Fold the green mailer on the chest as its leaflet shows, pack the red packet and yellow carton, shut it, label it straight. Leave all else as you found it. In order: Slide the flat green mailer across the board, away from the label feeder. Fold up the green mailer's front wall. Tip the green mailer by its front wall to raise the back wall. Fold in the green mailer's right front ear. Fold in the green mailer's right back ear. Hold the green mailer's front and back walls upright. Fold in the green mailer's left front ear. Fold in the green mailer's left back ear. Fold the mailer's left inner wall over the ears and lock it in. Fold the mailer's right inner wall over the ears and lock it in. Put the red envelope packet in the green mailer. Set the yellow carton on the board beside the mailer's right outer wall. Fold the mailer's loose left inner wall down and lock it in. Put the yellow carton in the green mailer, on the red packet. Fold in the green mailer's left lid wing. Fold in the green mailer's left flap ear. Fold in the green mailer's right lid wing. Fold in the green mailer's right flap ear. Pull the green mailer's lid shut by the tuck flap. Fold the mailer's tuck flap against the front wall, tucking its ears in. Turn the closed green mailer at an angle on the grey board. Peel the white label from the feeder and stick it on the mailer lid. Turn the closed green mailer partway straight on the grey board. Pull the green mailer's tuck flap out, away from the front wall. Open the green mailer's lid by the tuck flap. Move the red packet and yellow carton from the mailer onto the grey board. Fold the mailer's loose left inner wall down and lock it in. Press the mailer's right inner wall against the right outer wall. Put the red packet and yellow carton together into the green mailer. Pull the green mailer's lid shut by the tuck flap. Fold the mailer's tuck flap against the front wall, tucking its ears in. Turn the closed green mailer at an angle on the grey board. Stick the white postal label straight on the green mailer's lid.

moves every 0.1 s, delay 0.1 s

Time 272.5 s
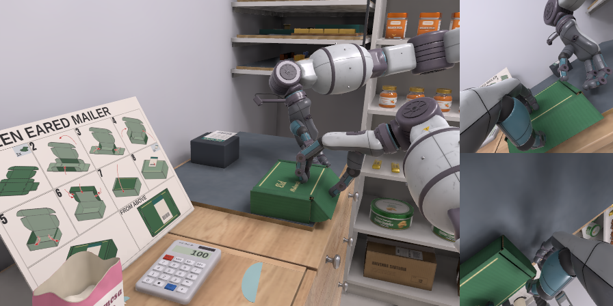C519 R559584495524540412535581547048t523526653i530594654m506594655e649519544 L555588459464592514586539466052t521478653i530406655m506405654e595577329

R489492505499488512500 L500509500501500502500t502501500
R489491505499488512500 L499509500501500503500
R488492505498488513500 L499510500501500503500t503501500m501504500
R489492505498488513500 L499509500501500503500
R489492505499488513500 L500509501501500503500m500504500
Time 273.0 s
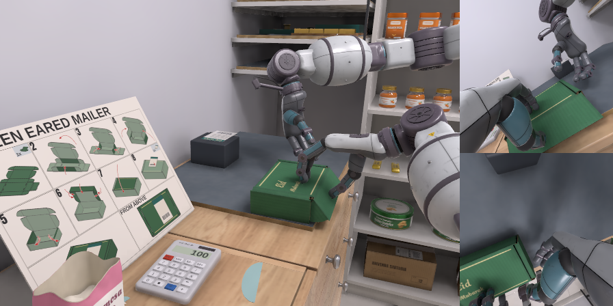C519 R554580497534544417505587549051t522522653i530594655m506594655e648517545 L556588459460590516584543467053t521478653i530406655m506404655e596577328

R489491505499488513500 L500510501501500503500m500505500
R489492505499488513500e502494503 L499510501502500503500
R489495502499488513500e501496502 Lm500506500
R488498499498488513500e501499501 L499509500501500502500m500506499
R488500496498488513500 L498509500501500502500m500507499
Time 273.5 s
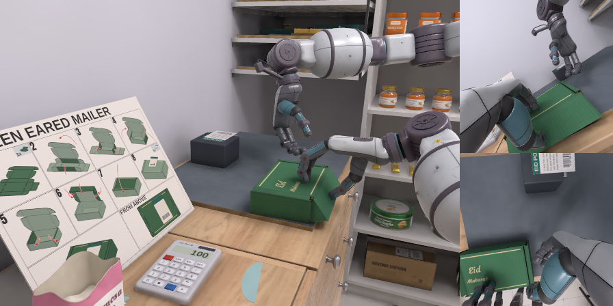C519 R549576499540552424474586545051t522522653i530594655m506594655e648515545 L556589459455588518581548468053t521479653i530406655m506404655e598578326

R488501496498488513500 L498509501501500502500t502500501
R488499496499487514500 L498509501
R489499496499487514500 L499509500500500502500
R489499496498488514500 L499509500500500502500m501507498
R489500496498488514500 L498509500501500502500
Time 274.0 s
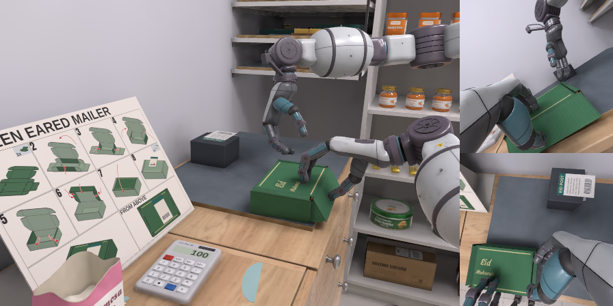C519 R543575497543560432445577533051t522522653i530594655m506594655e649516545 L556589459452586519579552468053t522478654i530406655m506405655e599578326

R488500496498488514500 L498509501
R488499496498487514500 L498509500501500502500t501500500m500507499
R489500496498487513500
R489500496499488513500 L498509500501500502500e500499497
R489499497499488514500 L498509501501500502500
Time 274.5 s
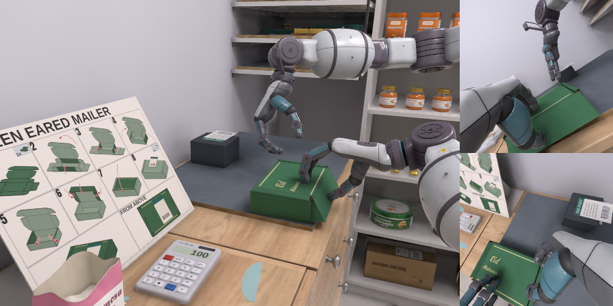C519 R538575495542568440423562515051t522522653i530594655m506594655e649519544 L556590459449584520578555469052t522478653i530406655m506405655e599578325

R489500496498487514500
R489500496498487513500e500505498 L497509500500500501500
R489502495498488512500e499505497 L497509500501500502500t501501500
R491512489499493508500e498508495 L497510500502500504500
R493525481 L496511501502500505500
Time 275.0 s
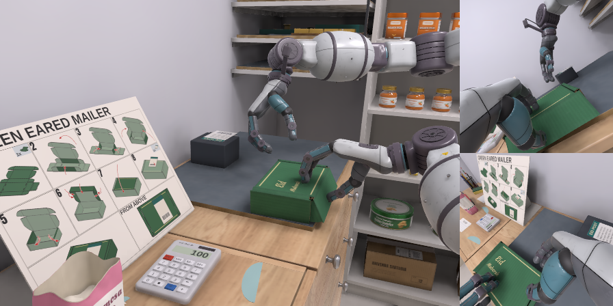C519 R533574493538576447409542496051t522522653i530594655m506594655e649522543 L556590459446581522575559470051t522477653i530406655m506406655e600578324

R494532475 L495511501502500506500t501502500
R495531477 L495511501503500506500
R501521484500500500500 Lm501506499
R508508491 L496509502501500502500
R509501497 L495509507502500505500
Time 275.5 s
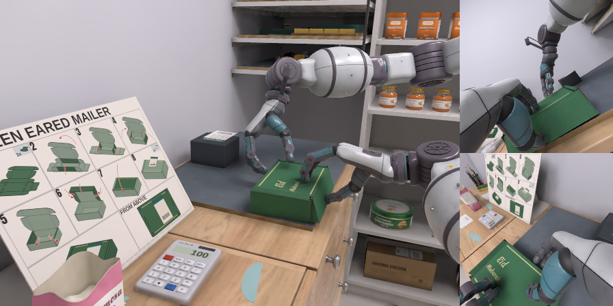C519 R532587483537576447409541495051t522522653i530594655m506594655e648528539 L555591459438575525569566472052t522479653i530406655m506407654e602579323

R508502497 L494509512503500508500
Ri500494500 L490508513503500507500t502500501m500504500
Ri500493500 L487507510502500504500i500501500m500502500
Ri500491499m500496499 L489506506t503494500i500503499m500501500
Ri500490499m500495499 L491505503501500501500t504490499i500504499
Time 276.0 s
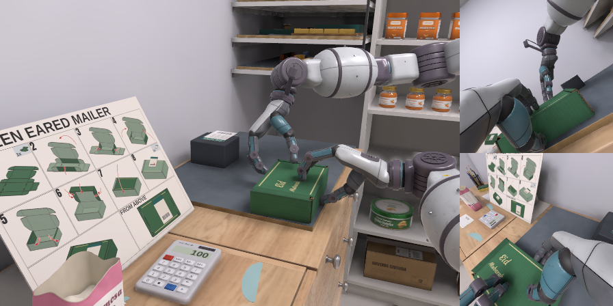C519 R534586483536577447408540496056t521522653i530600655m505597655e650529540 L553592463432568527563573474057t518484653i530406655m506408654e603581325

Ri500488499 Li500503500m500501500
Ri500487499m501494499 Lt504490500
Ri501486499m501493499
Ri501485499
R503503497m501493499 L494504501e496497500
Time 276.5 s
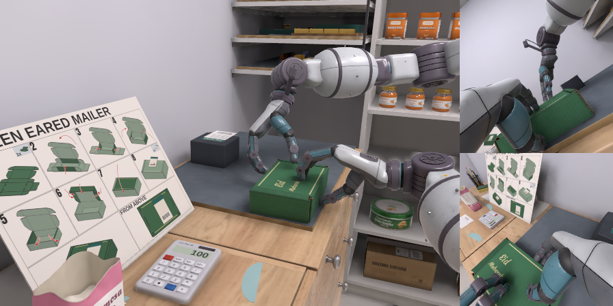C519 R533586483535577447408540497055t521522653i530598655m506596654e650529540 L553592464432568527563574474056t517484653i530409654m506408654e603581325

R498502499i500484499m501493499 L503499498
R493498501m501493499 L511492495
R494487501m500498500 L511482495
R497474500m499503501e495486503 L507472497t502492500i500502500m500502500e495497499
R500469500i500506500m499504501e498484506 L504469498t501502500i500497500m500497500e492495501
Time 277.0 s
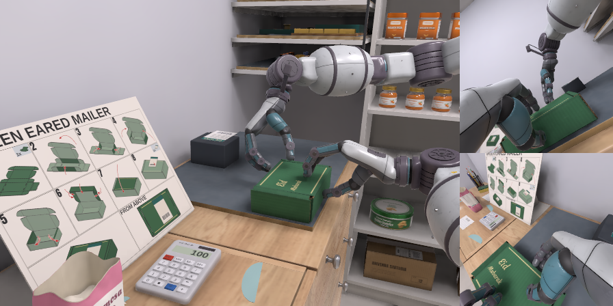C519 R531581483537576447409541495044t521522653i530583654m506590654e647526540 L556585462431567527562574475045t521475653i530410654m506409654e603581324

R500472500i500510501m499504500e499486505 L504472499e493496502
R500482500i500510501m500502500 L502483499
R500494500
hold
R500500500 L500500500
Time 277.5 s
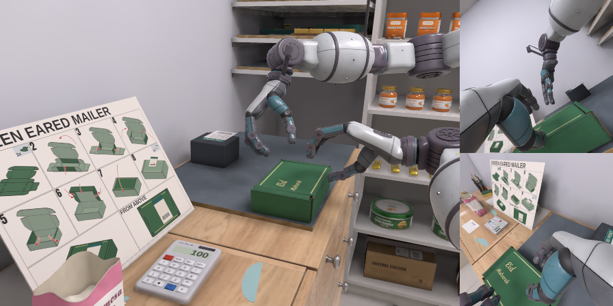C519 R531573483537576447409541495051t521522653i530594655m506594654e647522541 L557577461431567527562574475052t522478653i530406654m506406654e601580325

L501499500
L501499499
R500501501 L501500499
hold
hold
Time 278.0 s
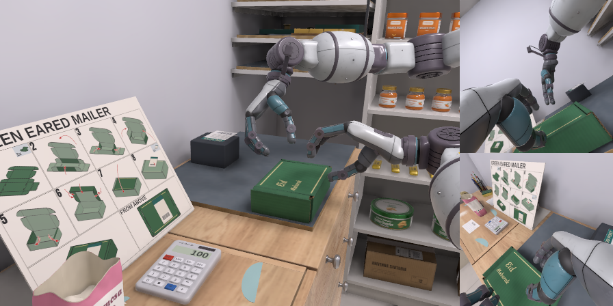C519 R531573483537576447409541495051t521522653i530594655m506594654e647522541 L558577461431567527562574475052t522478653i530406654m506406654e601580325

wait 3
L502500499
hold
hold
L500500500
hold
R500500501500500501500 L499500500500501499500t500502500i500498500m500499500
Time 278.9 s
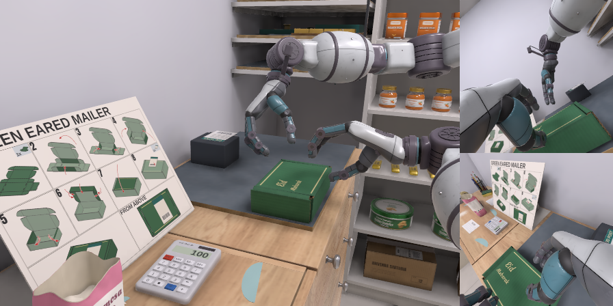C519 R531573483537576447409541495051t521522653i530594655m506594654e646522541 L558577461431567527562574475052t522478653i530406654m506406654e601580325

R501499507501500505500 L497499501500501496500t500505500i500494500m500495500
R502499514502500510500 L495499502500502492500t500508500i500491500m500492500
R504498519503500513500 L494498504500502490500t500511500i500490500m500490500
R504498519503500514500 L493498504500502489500t500511500i500489500m500489500
R503498519502500514500 L493498504500502489500t500512500i500489500m500489500e489493502
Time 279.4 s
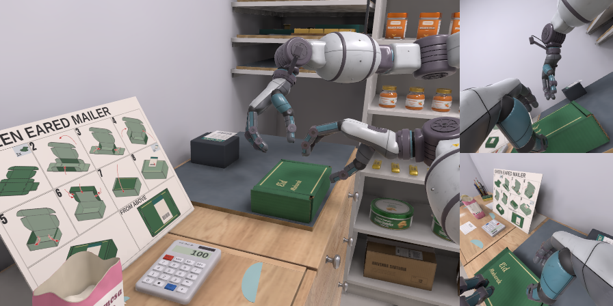C519 R532572490524583450403526496051t521522653i530594655m506594654e655523546 L556577462441575529571566473075t521489653i530394655m506394654e599578325

R503499519502500513500 L492499503499503489500t500511500i500489500m500489500
R503500519502500513500 L492499503499503490500t500512500i500489500m500489500
R503499519503500513500 L493499503500502489500t500511500i500490500m500489500
R504500519503500513500 L494498503500502489500t500511500i500493501m500489501
R503498519502500514500 L493498503500502489500t500510499i500490499m500489500
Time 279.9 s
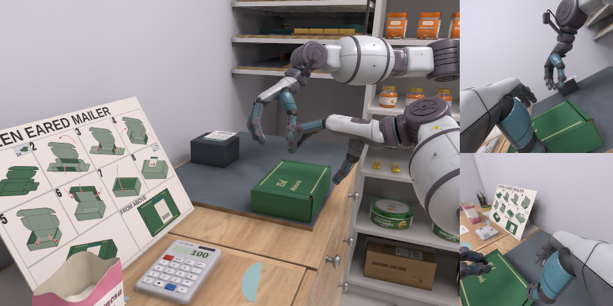C519 R532572500504589454400503497051t521522653i530594655m506594654e668526551 L553577464458585531580551470111t521508653i530376655m506377654e594575327

R503500519502500514500 L492498503500502490500t500510497i500490497m500489498
R503500519502500513500e524503507 L492499503500502490500t500511495i500489494m500489495
R503500519503500513500 L492499503499503489500t500511494i500493495m500489494
R503499519503500513500 L492499503499502489500t500512493i500493494m500489493
R504500518502499513500 L492499504500502489500t504511493i500486491m500489492e489491503
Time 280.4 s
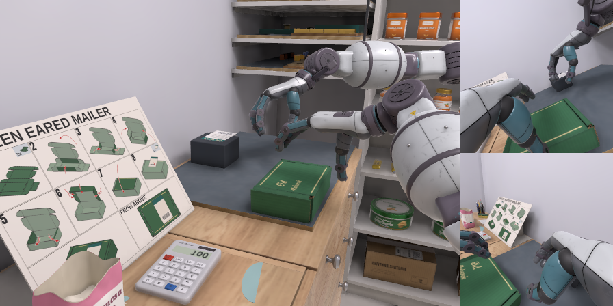C519 R533571510483589459402479496051t521522653i530594655m506594654e680528554 L550576466475592531587535466119t521525646i530365649m506359648e589572328

R503500519502500514500 L493500504500502489500t501509495
R503500519502500514500 L492499503500502490500t499505496
R503501518503500513500 L493500503500503490500t498501498
R503500519503500513500 L492499503500503489500
R502500518502499514500 L492500504500502489500
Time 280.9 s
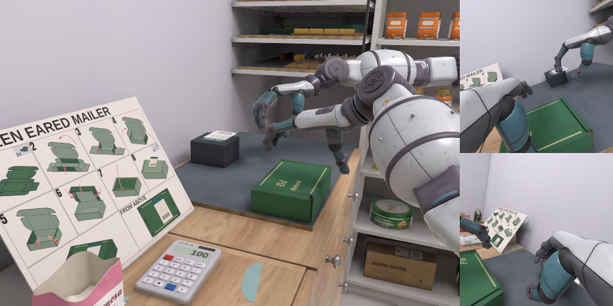C519 R533570520462585463410457494051t521522653i530594655m506594654e690533554 L547576468494595532591518462119t522532641i530352642m505352642e585568330

R503502519502499514500 L492499504500502489500
R502502519502500513500 L492500504500502489500
R502501518503500513500 L492499503500502490500
R502500517503500513500 L492499503499502490500
R502501518503500514500 L492500503499502489500
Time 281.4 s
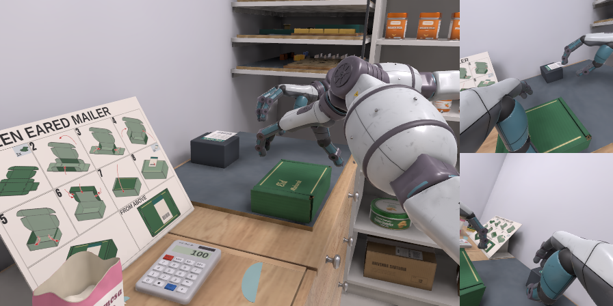C519 R534570530443575466422438491051t521522653i530594655m506594654e696546548 L544576469513594531591501458119t522532641i530352642m505352642e581565333

R501501519502500514500 L492501504500502490500
R500506525502500514500 L495510503500502493500e497498501
R497509531503499514500 L498519501
R495512534503499514500 L500526499
R494511534503500515500e474526470 L500528500
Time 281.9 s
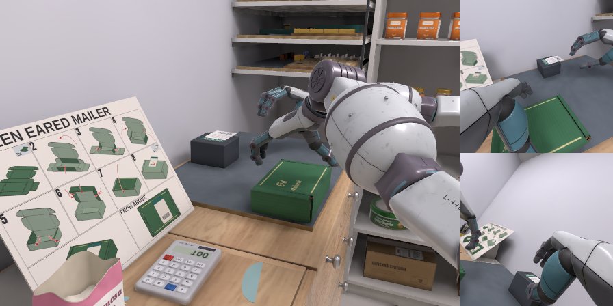C519 R533572544427561469440421487051t521522653i530594655m506594654e693565533 L542583470524592530589491456119t522532641i530352642m505352642e581565334

R495512534503500515500 L500527500
R495512533503500514500 L500526500t500499501i500502502m500501501
R496508522501500509500 L500516499t500495503i500506504m500504504
L499504499t500492505i500509506m500508506
L499497499t500489506i500511507m500510507
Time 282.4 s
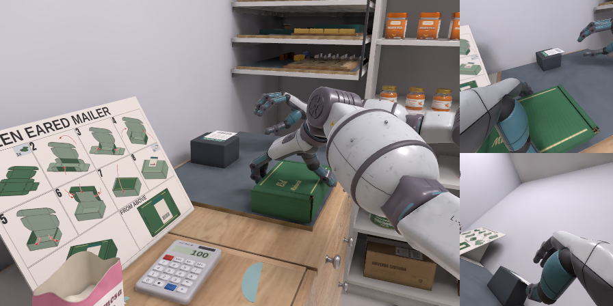C519 R530576557416546471456411485051t521522653i530594655m506594654e681570524 L542592470524592530589491456119t522528644i530357646m506356646e584568333

L500496499t500492505i500511507m500511507
L500497499t500503499i500511506m500511506
L499498499t500506496i500502501m500499499
Lt500500498i499502500
Lt500492502i499500499m500497497
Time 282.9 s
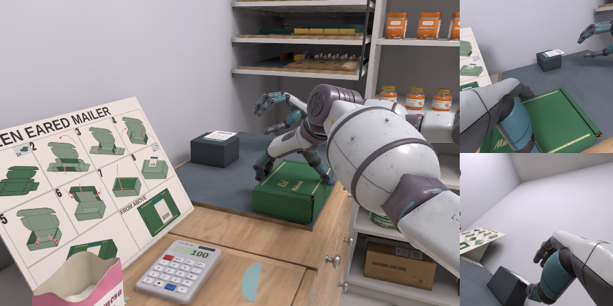C519 R530576557416547471456412485051t521522653i530594655m506594654e681570524 L542591470523592530589492456119t522529644i530365651m506363651e583568333

L500499500t500494502i500503500
L500499500t500494502i500506502m500504502
Li500507503
Li500507503m500503502
Lt500496502i500508503m500503501
R501499500 L500499500
